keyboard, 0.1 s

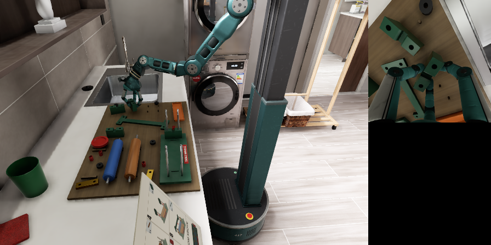R -300 610 1106, -11 99 -6, 86 12 49, 33, tips 0 -21 152, 23 13 153, -23 13 152. Base. Camera 672, -1 56 83, 100 2 0

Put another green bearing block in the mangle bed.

> d6 r12 s20 q2 x15
